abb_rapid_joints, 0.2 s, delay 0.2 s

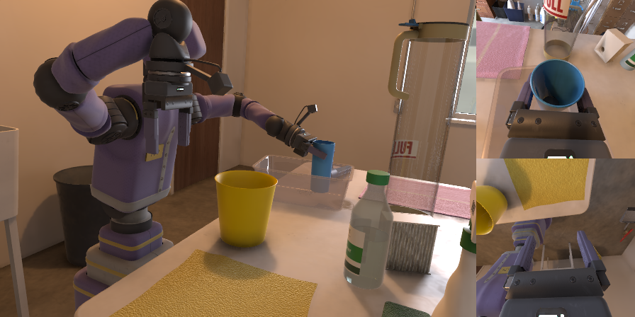R joints 141 58 -103 75 -75 116 -162, 380 -315 1007, 0 0 -100, 0 -100 0, 68. L joints 122 81 -122 118 17 -31 -101, 487 275 901, 94 -8 -32, -8 -100 0, 59. Torso joints 212. Camera 736 -777 1126, -44 87 -24, 89 46 5
T_ROB_R: MoveAbsJ [141.0,57.8,-103.3,74.8,-74.6,116.0,-162.0], vmax, fine, tool0;
T_ROB_R: g_MoveTo 68.0;
T_ROB_L: MoveAbsJ [122.2,81.3,-121.7,118.1,16.7,-31.4,-100.6], vmax, fine, tool0;
T_ROB_L: g_MoveTo 59.0;
Set_torso [212.3];

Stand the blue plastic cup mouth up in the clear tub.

T_ROB_L: MoveAbsJ [115.1,80.1,-120.7,116.9,5.3,-30.8,-90.9], vmax, fine, tool0;
T_ROB_L: g_MoveTo 54.3;
